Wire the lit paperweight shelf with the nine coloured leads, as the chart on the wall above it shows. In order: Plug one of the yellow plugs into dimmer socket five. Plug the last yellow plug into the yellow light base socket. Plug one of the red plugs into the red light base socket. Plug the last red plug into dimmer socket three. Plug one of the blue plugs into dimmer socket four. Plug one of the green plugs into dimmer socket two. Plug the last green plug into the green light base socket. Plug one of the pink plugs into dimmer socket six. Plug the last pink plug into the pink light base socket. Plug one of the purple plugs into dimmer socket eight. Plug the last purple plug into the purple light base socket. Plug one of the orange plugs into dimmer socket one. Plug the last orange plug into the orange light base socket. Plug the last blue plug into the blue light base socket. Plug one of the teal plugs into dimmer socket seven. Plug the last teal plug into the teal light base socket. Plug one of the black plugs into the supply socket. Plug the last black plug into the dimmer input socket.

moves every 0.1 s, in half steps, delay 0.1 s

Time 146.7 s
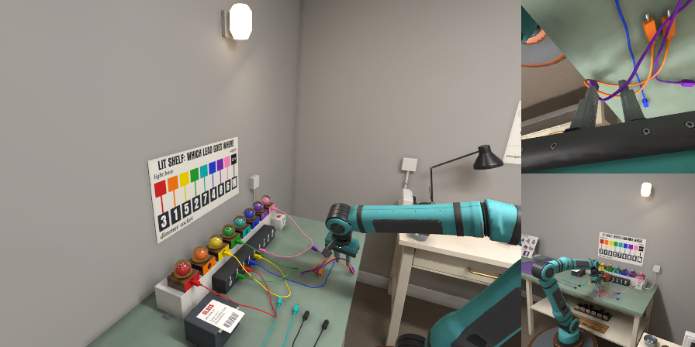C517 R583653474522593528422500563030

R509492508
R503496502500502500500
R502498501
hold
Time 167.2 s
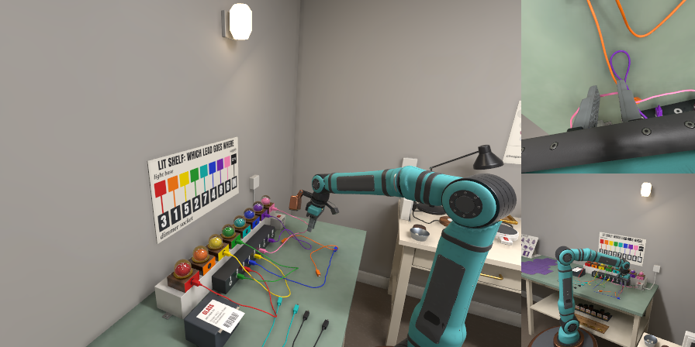C517 R564651526487599508449500414026

R552540474493504489500
R531532484
R514520492
hold
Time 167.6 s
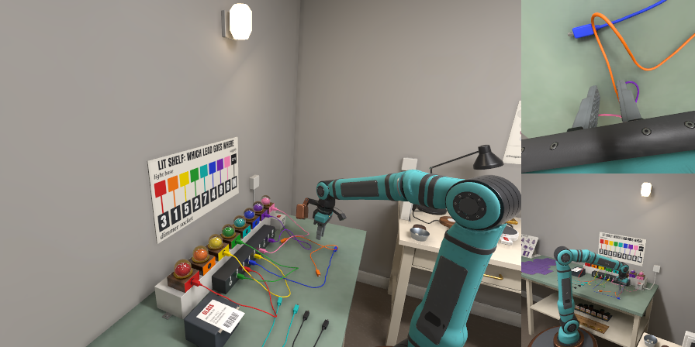C517 R570657523492600505447500415026

hold
hold
R500516496500494500490
R498532492500488500500
R498548492500486500500
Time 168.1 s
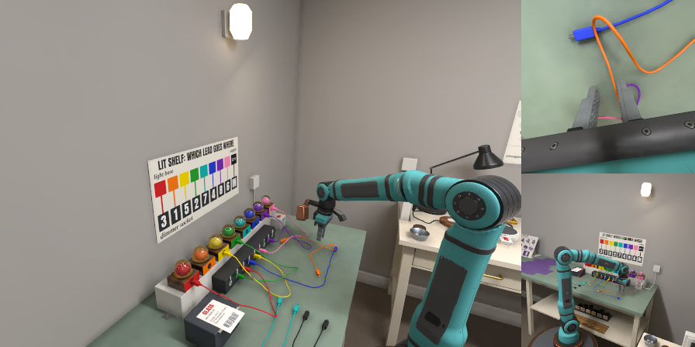C517 R571659522492600505448500414016

R498552492500486500500
R499544494
R500534496
R499518497
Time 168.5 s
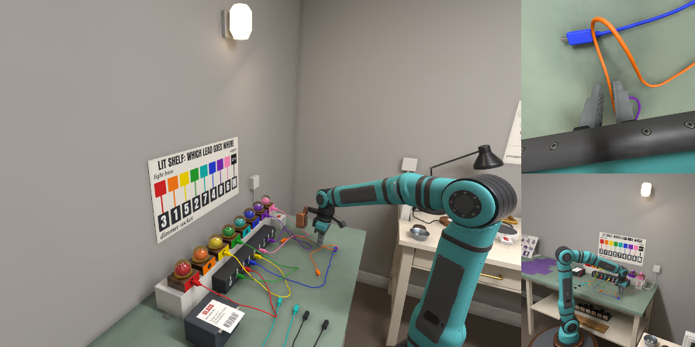C517 R570667521492600504455500411016

hold
hold
R501500498500500500484
hold
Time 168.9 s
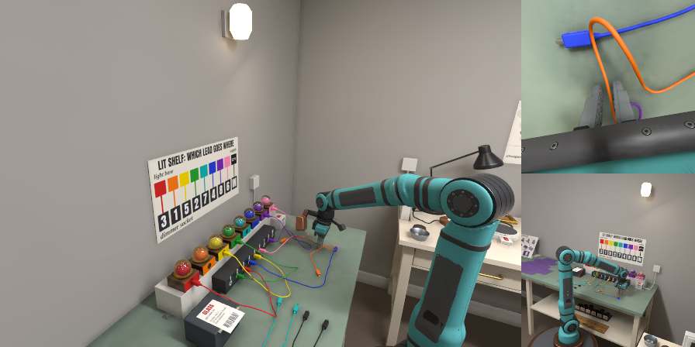C517 R570669521492600504455500411016

hold
hold
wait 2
R518490502
R535484508502498501500
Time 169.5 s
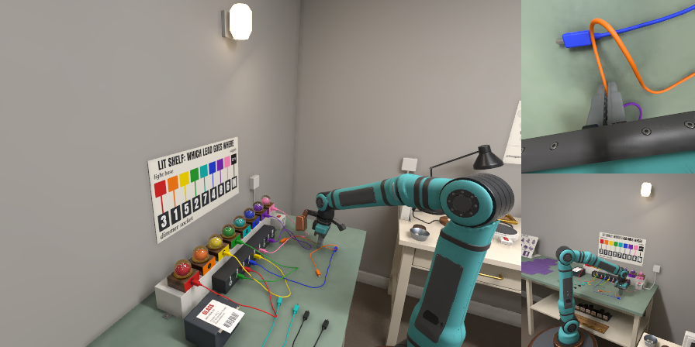C517 R570669521492600504455500411002

R555478518502488501500
R564478530502474501500
R566486541502458501500
R565492550501448503500
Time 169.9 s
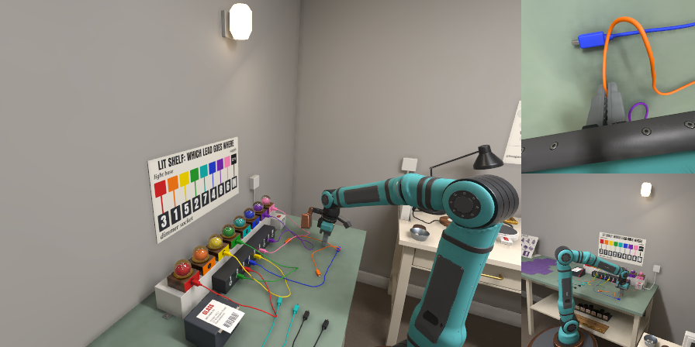C517 R579666525491600504463500407002

R563496554502444504500
R560496554502442504500
R560498554501442503500
R562498555501444503500
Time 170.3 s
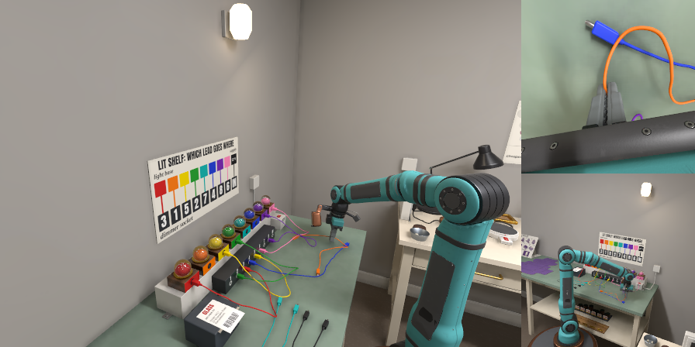C517 R589666534488599501494500400002

R560502554501456503500
R558508551499468502500
R547512539500482500500
R533514526
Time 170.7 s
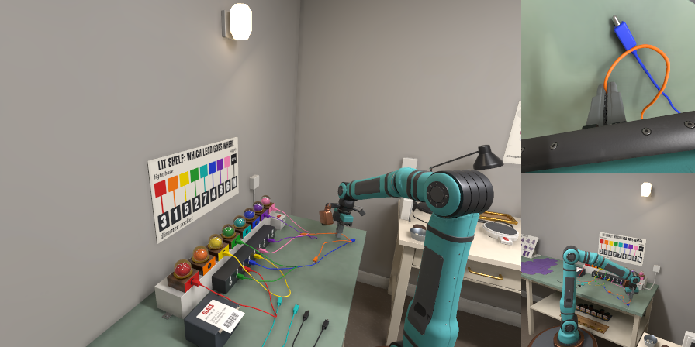C517 R599667543486599497519500402002

R518508513
R508504505501500498520
hold
R501498498500500500500
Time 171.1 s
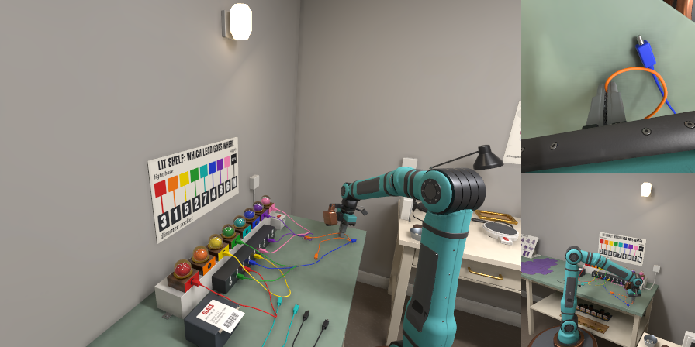C517 R602668546486599497521500402002

hold
R501494498
R499482497
R499466497
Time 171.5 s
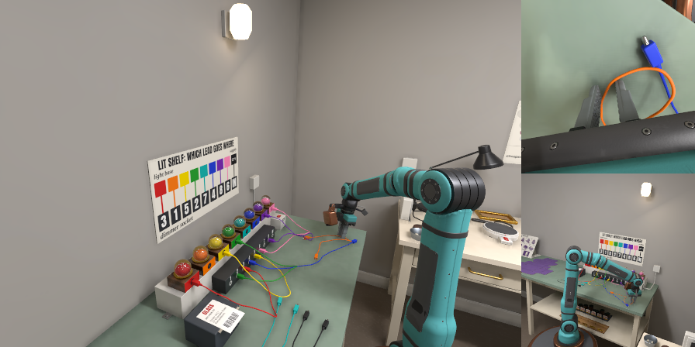C517 R602668546486599497521500402022

R499444497
R501430498
R501442498
hold
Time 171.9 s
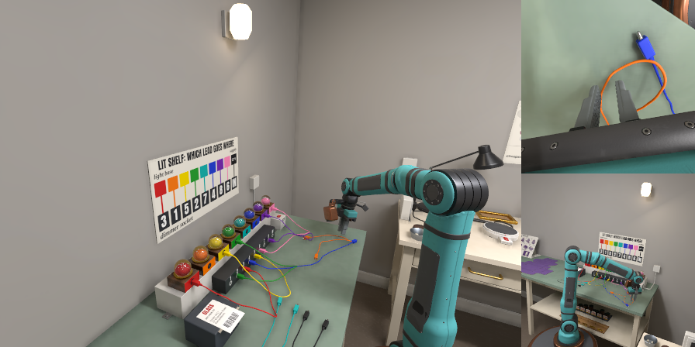C517 R602661546486599497521500402022

hold
hold
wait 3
R498496496
hold
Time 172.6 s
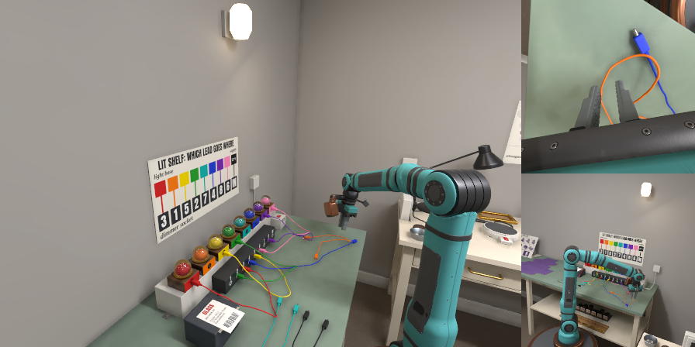C517 R602657546486599497521500402022

hold
hold
hold
R478498498501498503503
R453500499501494503500
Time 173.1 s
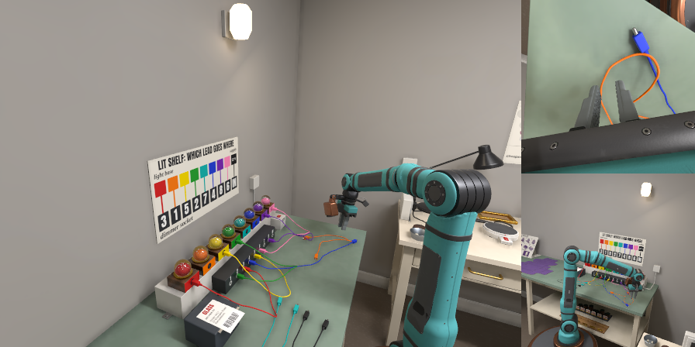C517 R601657546486599497521500402025

R429500500500490504500
R415500503499486506500
R409500502497486508500
R409502502497486508500
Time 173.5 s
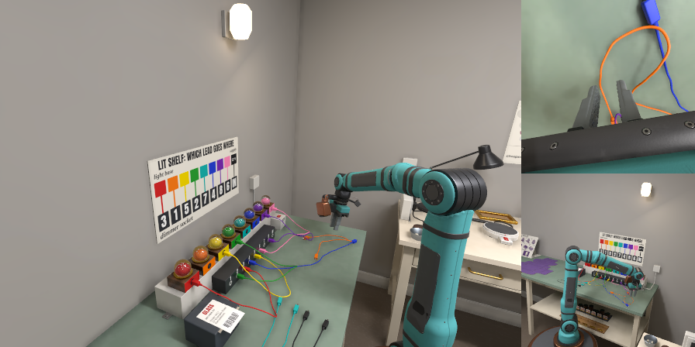C517 R590657546484599496527500404025

R425500500497490508500
R443498500499492506500
R465498499
hold
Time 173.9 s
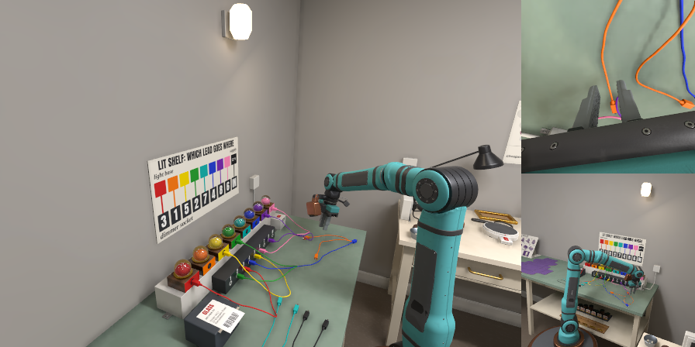C517 R578658547481598493533500406025

R494498499
hold
hold
R499512497502502501491
R498530496
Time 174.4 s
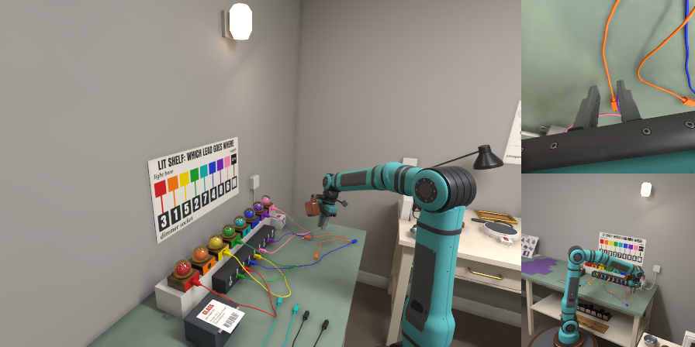C517 R577658547480598493533500406025

R496544495500504500500
R495548497
R497542498
R499532497
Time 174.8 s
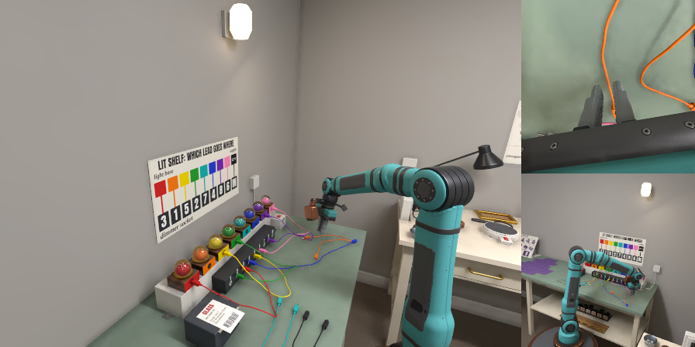C517 R576665547480598493531500405016

R501518498
hold
hold
R499498497500500500484
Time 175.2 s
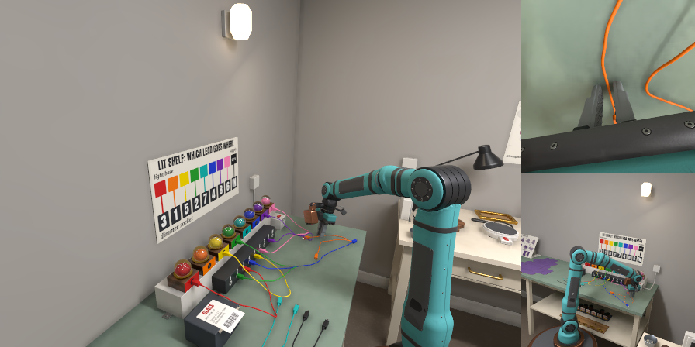C517 R576669547480598493531500405016

hold
hold
hold
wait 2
R519494507
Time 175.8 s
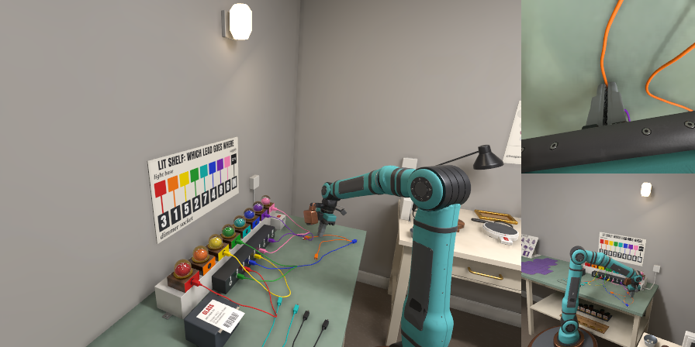C517 R576669547480598493531500405002

R536490518502496501500
R554490534501482503500
R560490547500468504500
R562494555498462503500
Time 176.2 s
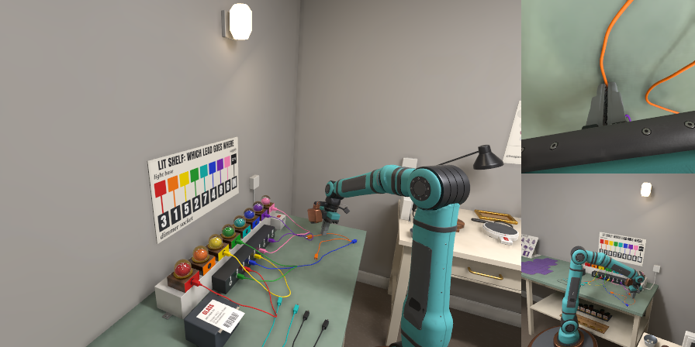C517 R582668550479598493536501407002

R559498556498464503500
R548502547499476502500
R535504534
R519502519
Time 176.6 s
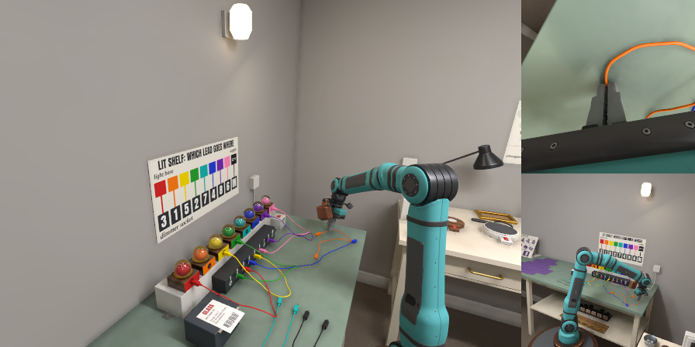C517 R591668560479597487553500415002

R509500508500500500520
hold
hold
hold
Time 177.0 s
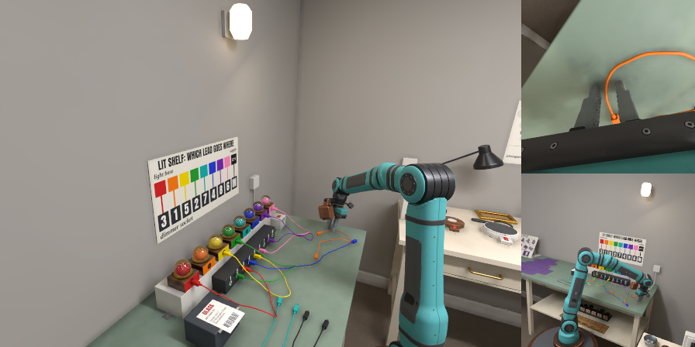C517 R593668561479597487553500415022

R499494497
R499482497
R499466497
R501444498
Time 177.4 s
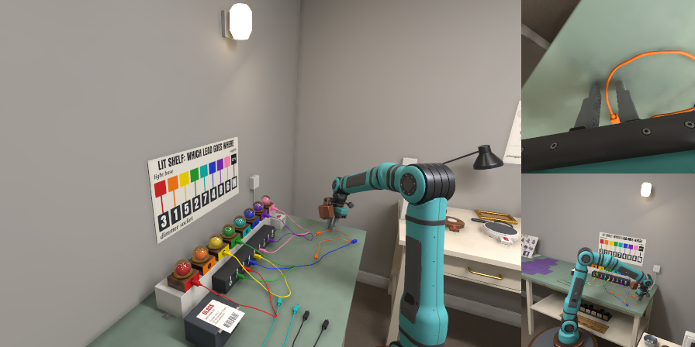C517 R593666561479597487553500415022

R499430497
R500442496
hold
R501488498
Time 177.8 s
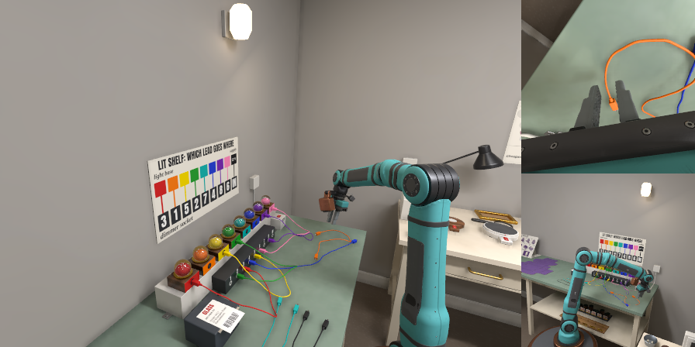C517 R593658561479597487553500415022

hold
hold
hold
R491490480500500500508
R481484459500498500500
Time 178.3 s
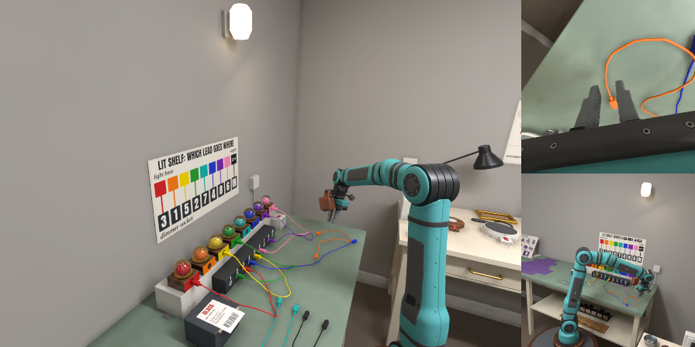C517 R593657561479597487553500415022

R464482426498488503500
R449486397496474507500
R437490375491458511500
R431494362486444515500
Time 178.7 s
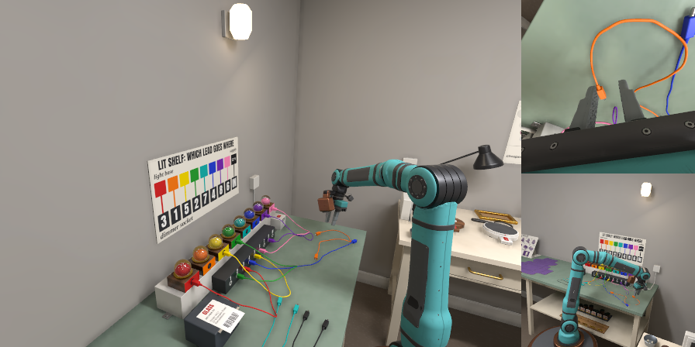C517 R587655549478596484560500420030

R427494357482436517500
R426494354479432518500
R427496357479434515500
R432498363479440511500
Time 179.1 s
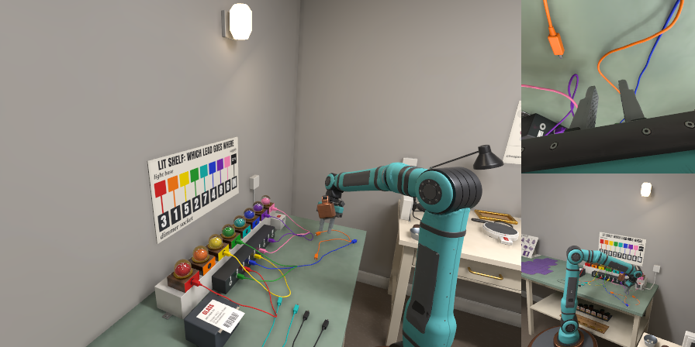C517 R575654526479592468584500446030

R441502380483454508500
R451506401488470504500
R466512429493484503500
R479518454
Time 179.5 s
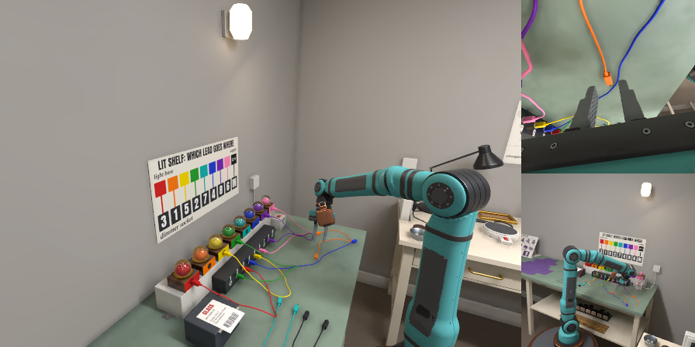C517 R565655507485588456595500469030

R489516476
hold
hold
hold
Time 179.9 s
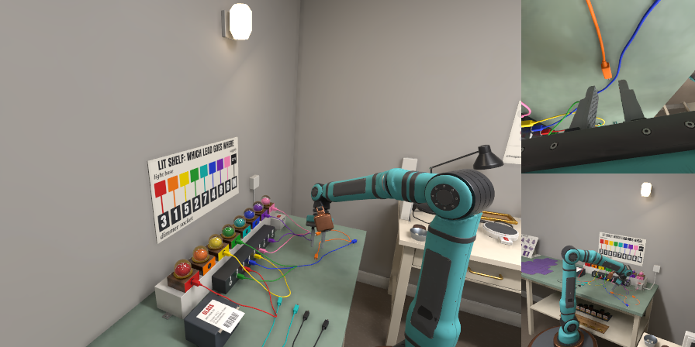C517 R563658503486588454596500471030

hold
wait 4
R500512496500502500500
R501528491
R499542490500504500500
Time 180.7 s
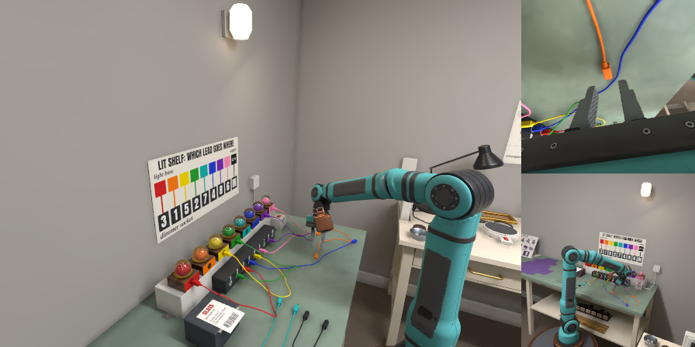C517 R563659503485588454595500470030

R499546490
R500540493
R500530496
hold
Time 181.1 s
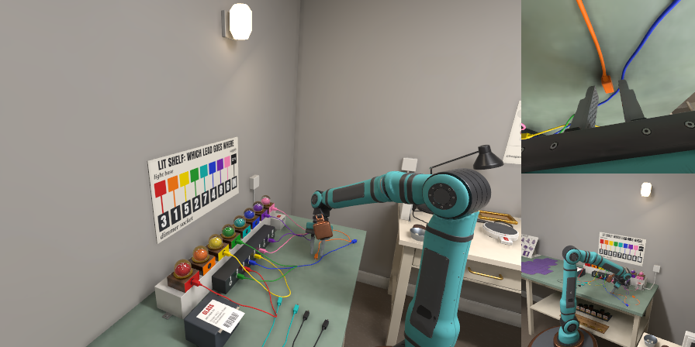C517 R563667502485588454595500469030

R501506498
hold
R501502498500500500470
hold
hold
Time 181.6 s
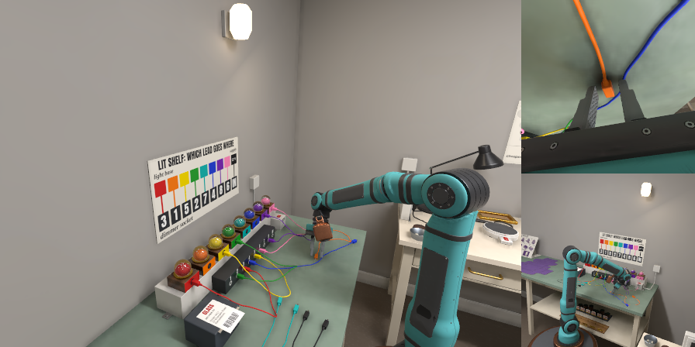C517 R563668502485588454595500469025

hold
hold
R498500499
hold
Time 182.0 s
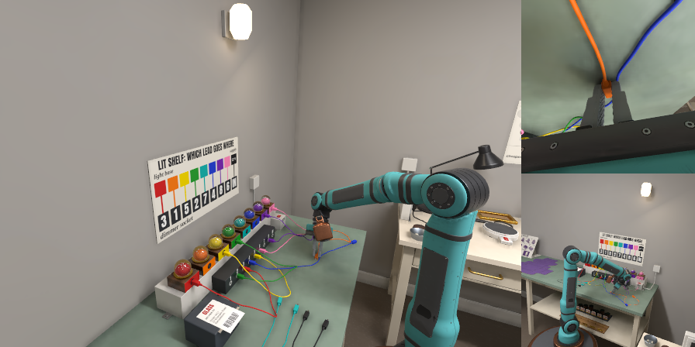C517 R563668502485588454595500469012

hold
R498478496
R497450493502502501500
R493410489502512501500
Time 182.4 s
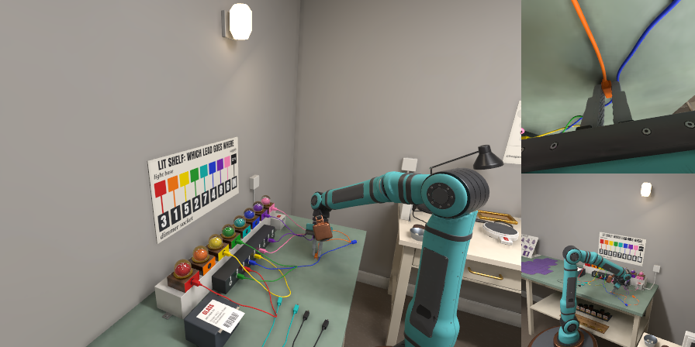C517 R562665502485588454595500469012

R489380479500524500500
R472374454500538500500
R454384426499548502500
R434418395499556502500
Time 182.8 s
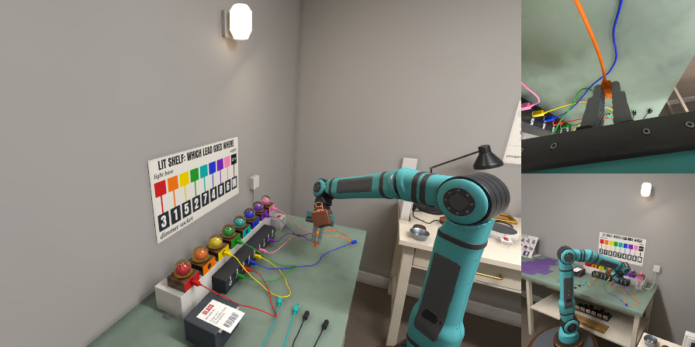C517 R559646496477588458588500452012

R421452377499562502500
R411478366501568503500
R412492365500572504500
R418496371500570504500
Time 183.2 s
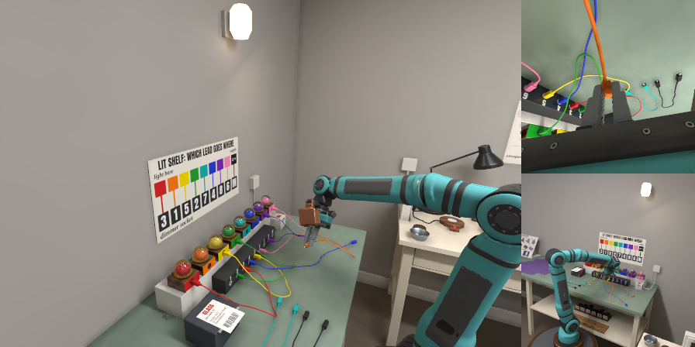C517 R547640478466588468568500427012

R423498381500566504500
R429498392500560504500
R432498401500556504500
R433498408500554504500
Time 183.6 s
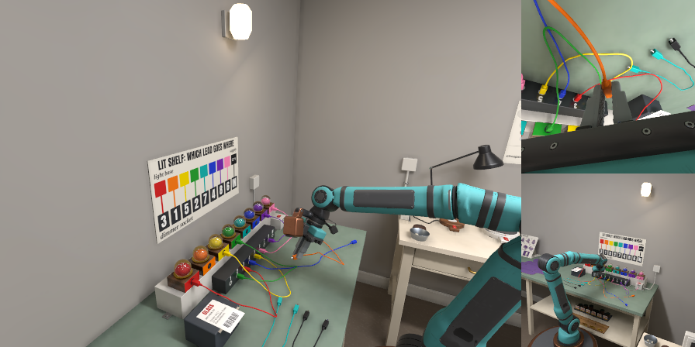C517 R532640457455588485533500405012

R429498413500552504500
R418500420500552504500
R408502428500552504500
R393520449499556502500
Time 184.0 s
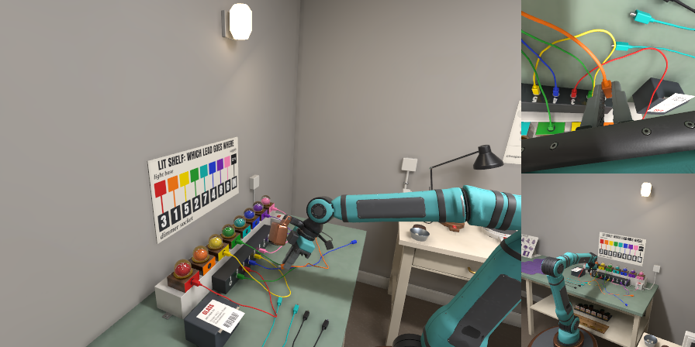C517 R520640444452588500503501400012

R378544473499558502500
R373570503499556502500
R376584524501552503500
R393584535501542503500
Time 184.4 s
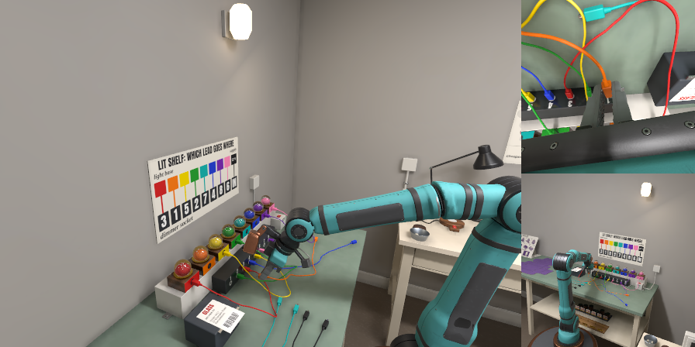C517 R500650442454588514470500404012

R411576536501532503500
R433560531502520501500
R452544524502510501500
R472526515
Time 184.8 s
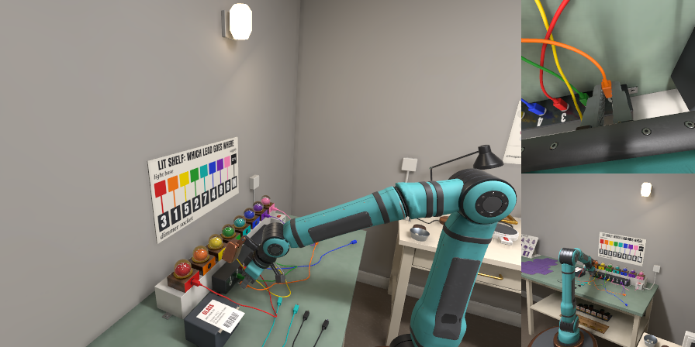C517 R488660447456588521457500410012

R487512509
hold
hold
hold
hold
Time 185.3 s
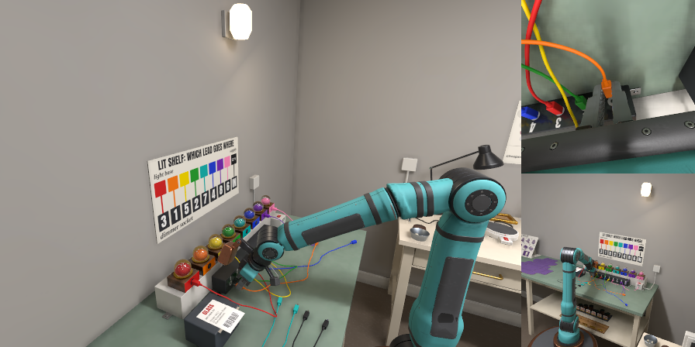C517 R485663449456587521457500410012

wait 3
R495496504
R489496507
R485496509
R485498509
R486498508
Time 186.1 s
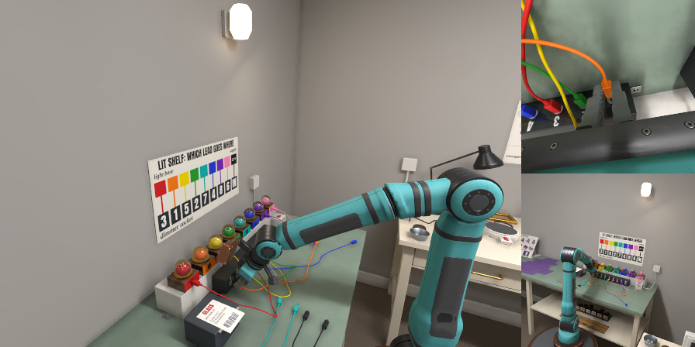C517 R483663450456587521457500410012

R485498509
R485496509
R482498510
R485498509
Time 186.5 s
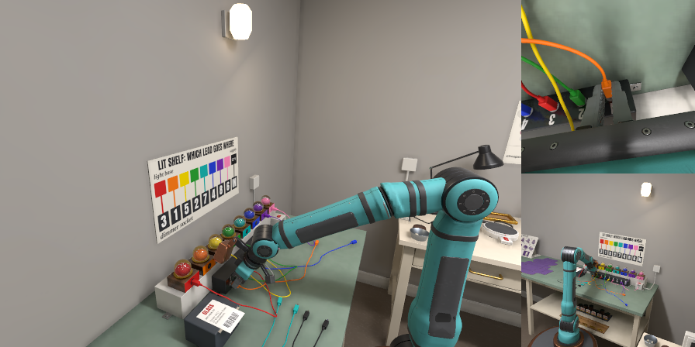C517 R481663451457588521457500410012

hold
hold
R499498502501500503510
R503498499501500503511
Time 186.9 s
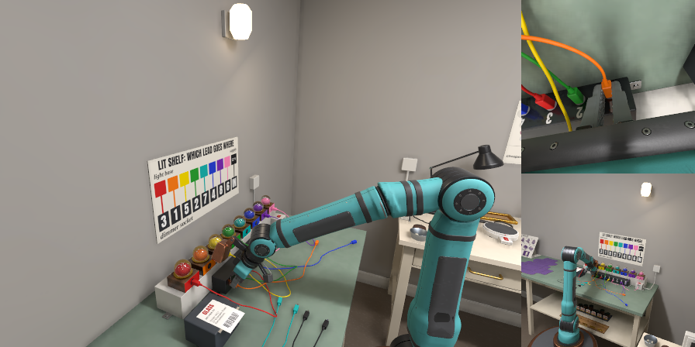C517 R480663451457588521457500410012

R506500499
R509494496
R515478495
R524458496500502500500
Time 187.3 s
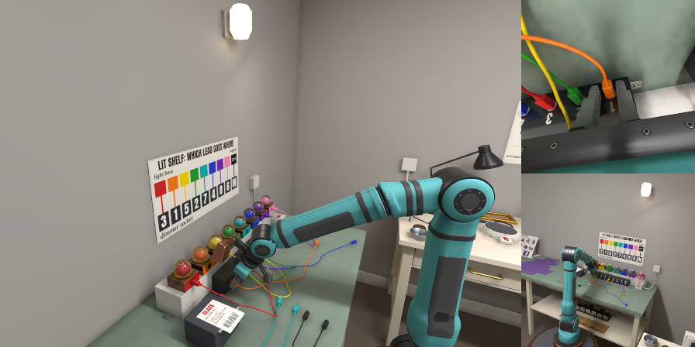C517 R480662451456587521457500410023

R545436507500512500500
R569424525500524500507
R594436554500540500500
R609454578500552500500
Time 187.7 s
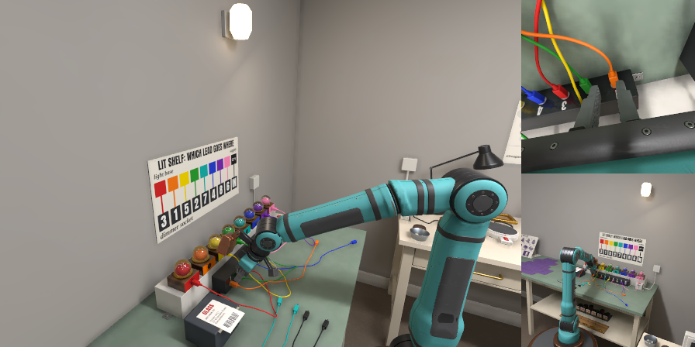C517 R487653453458587524450500414030

R615476596499564497500
R617488607499572497500
R618496609499578497500
R617498611499582497500
